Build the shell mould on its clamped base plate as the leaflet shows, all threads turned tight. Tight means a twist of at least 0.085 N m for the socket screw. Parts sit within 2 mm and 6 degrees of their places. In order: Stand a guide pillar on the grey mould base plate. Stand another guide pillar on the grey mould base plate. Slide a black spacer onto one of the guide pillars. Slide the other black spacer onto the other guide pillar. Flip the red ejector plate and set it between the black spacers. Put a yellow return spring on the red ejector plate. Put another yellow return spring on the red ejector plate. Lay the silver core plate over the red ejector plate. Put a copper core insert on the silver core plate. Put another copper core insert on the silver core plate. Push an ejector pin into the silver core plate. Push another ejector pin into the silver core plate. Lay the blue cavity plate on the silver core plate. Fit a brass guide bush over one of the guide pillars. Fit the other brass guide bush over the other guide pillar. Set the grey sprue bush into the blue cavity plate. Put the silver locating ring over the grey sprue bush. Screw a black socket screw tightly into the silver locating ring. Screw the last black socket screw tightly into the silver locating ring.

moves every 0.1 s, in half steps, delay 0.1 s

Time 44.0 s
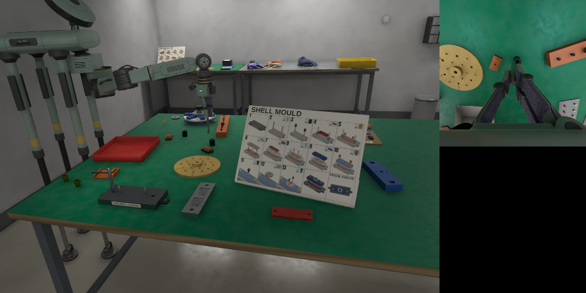C522 R481597588500600500542500591009e391550583

hold
B499497498
B498492494
B498485489
B497480485
B495475481
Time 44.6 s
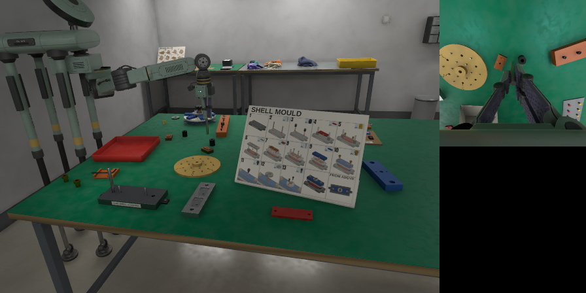C522 R479597582500600499544500590009e390550578

R498500499 B494470478
B493466475
B493463472
B492461470
B492460470
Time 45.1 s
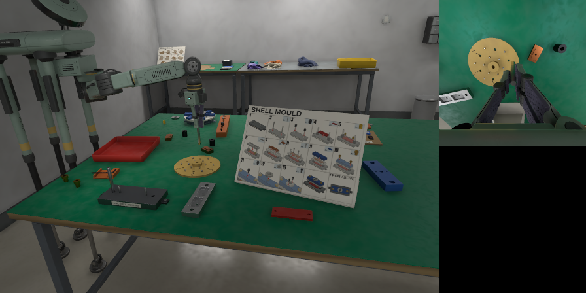C522 R470597547500600500552500586009e381550552

B492459470
B492458469
B492459469
B492462471
B492464473
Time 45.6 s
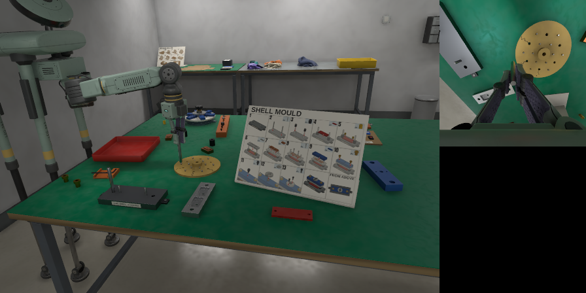C522 R454597503500600500561500579009e366550518

B493468476
B495473480
B496478484
B497483487
B498488491
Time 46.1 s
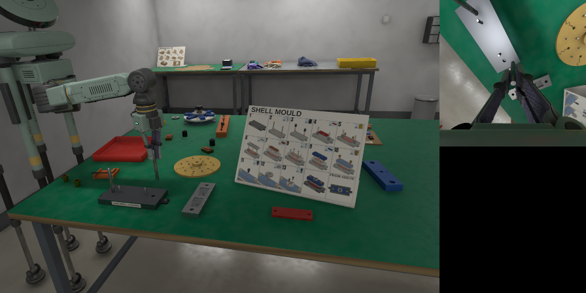C522 R439597472500600500568500574009e352550494

B499494495
hold
hold
hold
hold
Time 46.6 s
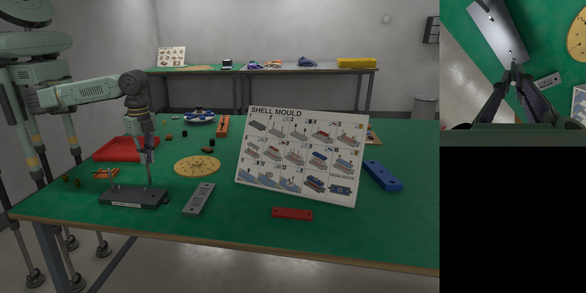C522 R435597466500600500569500572009e349550490

hold
hold
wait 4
R501508503
R502516505500502500500
R502520505
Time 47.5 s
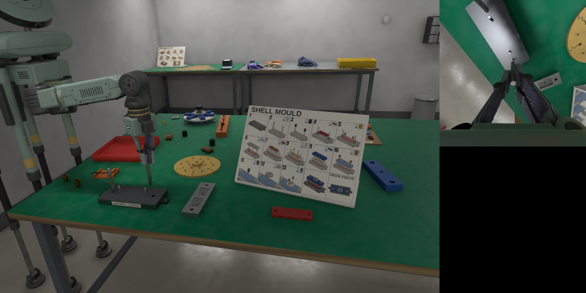C522 R435598466500600500569500572009e349551490

R503518504
R501520503
R499522502
R500526500
R501528498
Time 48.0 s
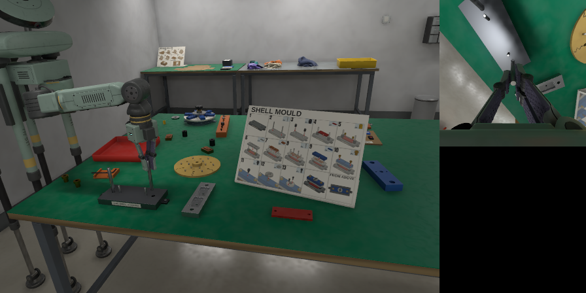C522 R436604467500600500570500572009e348553489

R500526500
R500520500
R500510500
hold
hold
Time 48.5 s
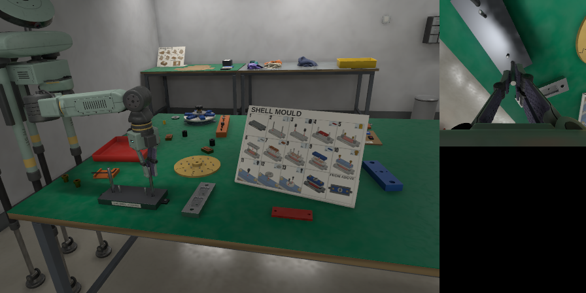C522 R436609467500600500570500572009e348556488

R498508499
R498516499
R500518500
R500512500
R500506500
hold
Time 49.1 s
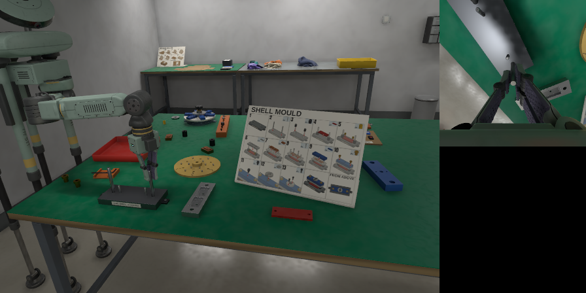C522 R436613467500600500570500572009e348558488

hold
R500500500500500500513
hold
hold
hold
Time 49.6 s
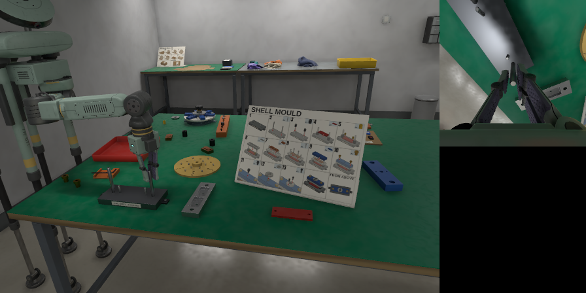C522 R436613467500600500570500572019e348558488

hold
hold
hold
hold
R500490500
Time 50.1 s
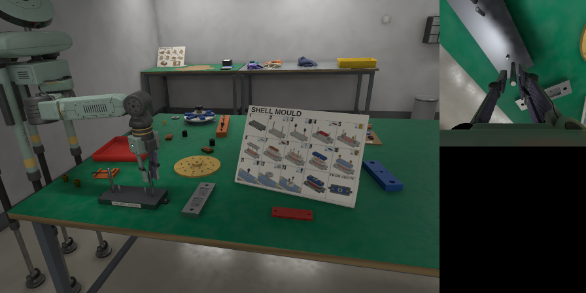C522 R436613467500600500570500572022e348558488

R500474500
R504452509
R511436526
R522444557500498500540
R537474592500498500540
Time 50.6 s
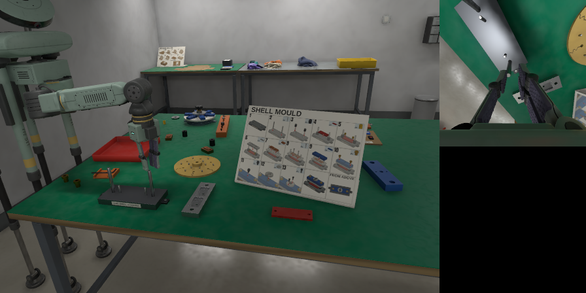C522 R437602471501600499570500572022e349553489

R545502615501498503540
R547514620
R548520623500496500500
R546522618
R546522618501496498500
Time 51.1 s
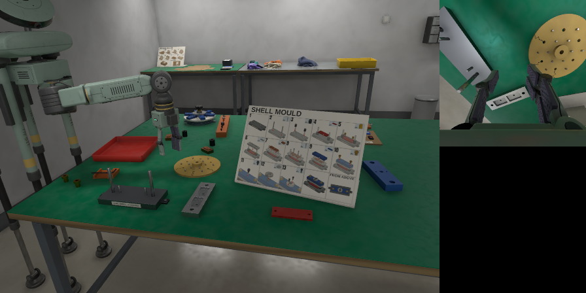C522 R450603502500600499568501574059e359552494

R548524623
R547524620502496501500
R548524621502496501500
R548526621500496500500
R548526621501496498500
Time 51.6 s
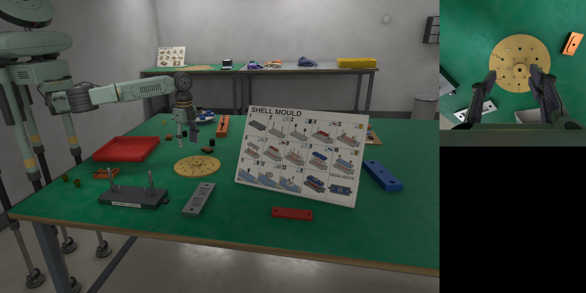C522 R463610535499600500565501576063e376554505

R546522618501496498500
R547524620
R546524618500498500500
R542522609500496500500
R538520598
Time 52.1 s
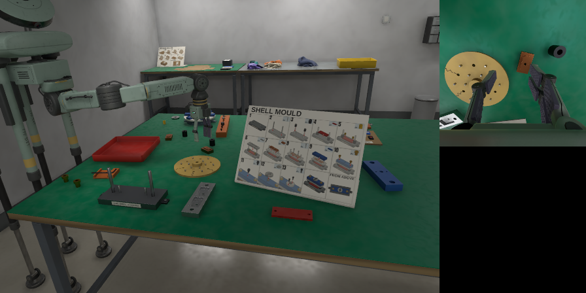C522 R476616567499600500563501578063e394558525

R534518584
R527514569
R522512560
R518508543
R512506529
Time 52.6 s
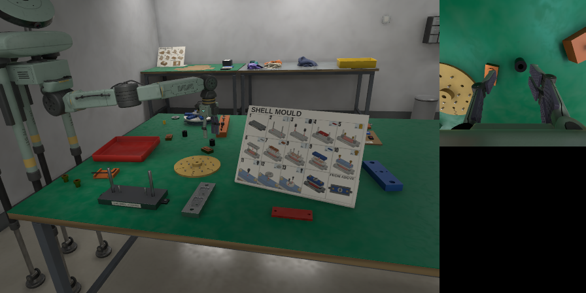C522 R484621587499600500562501578063e404561545

R507504517
R502502508
hold
hold
hold
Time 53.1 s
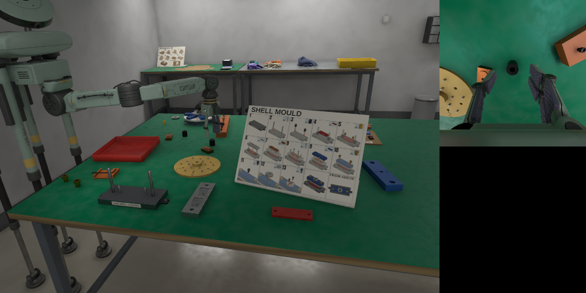C522 R485621591499600500562501578063e405562549

hold
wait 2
R500510500501500498480
R499524502
R497536501
R497544501
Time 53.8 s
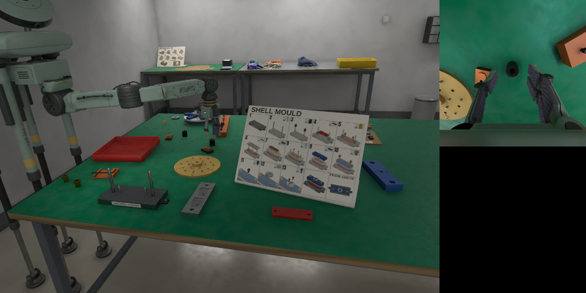C522 R485624591500600500562500578054e405563548

R500540500
R500528500
R500516500
R500508500
hold
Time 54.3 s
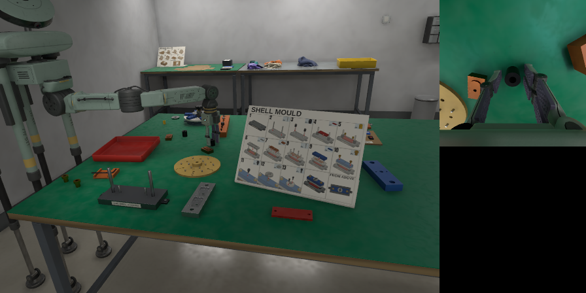C522 R485632591500600500562500578043e405567548

hold
R500500500500500500460
R500500500500500500460
R500500500500500500460
R500500500500500500461
hold
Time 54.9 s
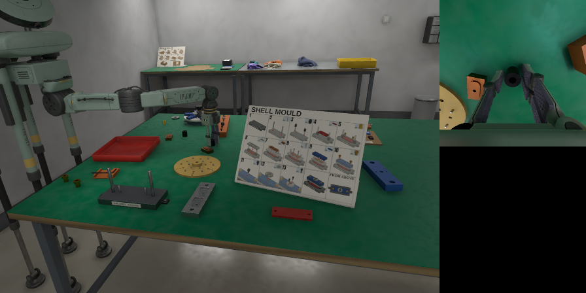C522 R485633591500600500562500578032e405567548

hold
hold
hold
hold
hold
R500482500
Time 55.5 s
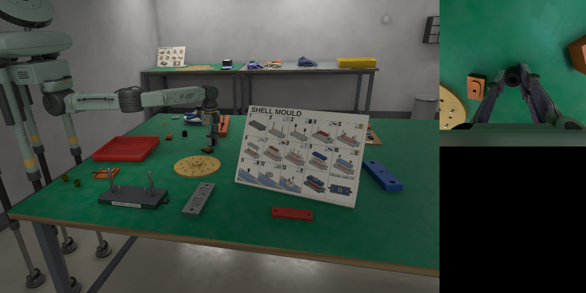C522 R485633591500600500562500578026e405567548

R497464496
R483448477500498500500
R466442454
R448444427500496500500
R435456410499494502500
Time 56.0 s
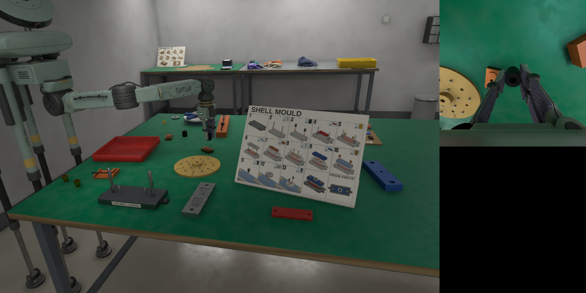C522 R480621584501600500561499579026e402562540

R426466401501494503500
R423470398501492503500
R425472399501492503500
R425474399499492502500
R425476399499490502500
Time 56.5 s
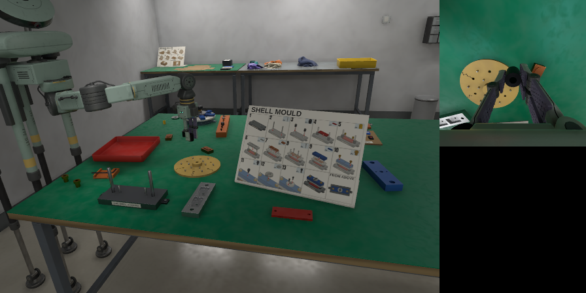C522 R459613558501600500556500583026e384555513

R425476399501490503500
R425476399501490503500
R425476399499490502500
R425476399499492502500
R425476399500492500500
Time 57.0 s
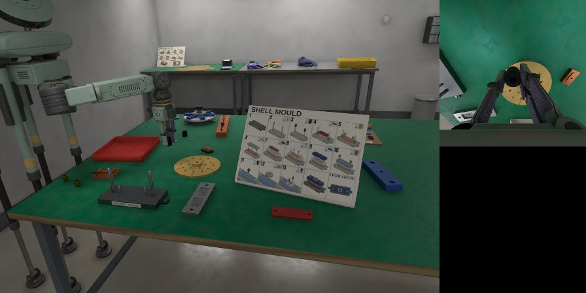C522 R439606530501600500547500588026e359552494

R427476400500490500500
R427476400499492502500
R425476399501492503500
R424478400501494503500
R430480406499496502500
